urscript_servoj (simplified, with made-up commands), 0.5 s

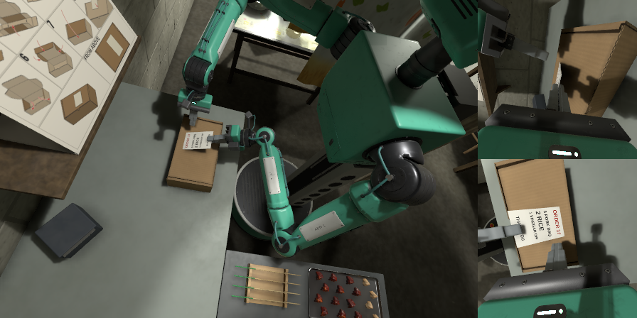R joints 93 32 -110 100 94 -57 -15, 583 -75 141, 4 25 -97, 99 -15 0, 0. L joints 22 17 -65 121 -27 -81 -31, 513 -11 129, 89 -12 -44, -44 6 -90, 0. Torso joints 690. Base. Camera 594 409 876, -22 -41 -88, -97 4 23
right: servoj([1.6241, 0.5527, -1.9169, 1.7404, 1.6337, -1.0005, -0.2659])
right: rq_move(255)
left: servoj([0.3880, 0.2922, -1.1260, 2.1125, -0.4741, -1.4181, -0.5406])
left: rq_move(255)
set_torso([0.690])
set_base([0.000, 0.000, 0.0000])

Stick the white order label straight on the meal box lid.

right: servoj([1.5644, 0.4056, -1.9389, 1.6284, 1.6030, -0.9422, -0.2234])
left: servoj([0.3328, 0.3287, -1.1792, 2.0682, -0.6514, -1.3058, -0.4372])
left: rq_move(254)
set_torso([0.688])
set_base([0.000, 0.000, 0.0002])
